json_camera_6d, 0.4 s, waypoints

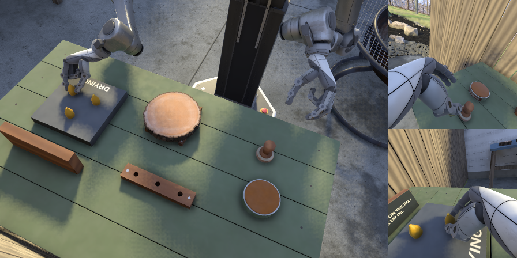R -400 -136 940, -25 94 21, -95 -28 14, 8, tips 16 35 133, 17 70 135, 7 49 68, -12 47 60. L 293 -59 781, -55 78 31, -69 -63 36, 52, tips 13 -17 134, 26 -85 136, 7 -85 135, -11 -43 71. Base. Camera 791, 4 -53 -85
{"right": {"position": [-0.400, -0.136, 0.940], "rotation": [-0.194, 0.167, -0.967, -0.948, -0.284, 0.141], "gripper": 0.008, "thumb": [0.016, 0.035, 0.133], "index": [0.017, 0.070, 0.135], "middle": [0.007, 0.049, 0.068], "ring": [-0.012, 0.047, 0.060]}, "left": {"position": [0.293, -0.059, 0.781], "rotation": [-0.473, 0.014, -0.881, -0.687, -0.631, 0.359], "gripper": 0.052, "thumb": [0.013, -0.017, 0.134], "index": [0.026, -0.085, 0.136], "middle": [0.007, -0.085, 0.135], "ring": [-0.011, -0.043, 0.071]}, "base": [0.000, 0.000, 0.000]}

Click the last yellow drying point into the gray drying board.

{"right": {"position": [-0.400, -0.126, 0.957], "rotation": [-0.202, 0.179, -0.963, -0.949, -0.280, 0.147], "gripper": 0.000, "thumb": [0.021, 0.074, 0.113], "index": [0.025, 0.026, 0.112], "middle": [0.007, 0.048, 0.068], "ring": [-0.011, 0.046, 0.060]}, "left": {"position": [0.292, -0.059, 0.781], "rotation": [-0.474, 0.015, -0.880, -0.687, -0.631, 0.359], "gripper": 0.052, "thumb": [0.013, -0.016, 0.134], "index": [0.026, -0.085, 0.135], "middle": [0.006, -0.085, 0.135], "ring": [-0.011, -0.043, 0.071]}, "base": [0.000, 0.000, 0.000]}
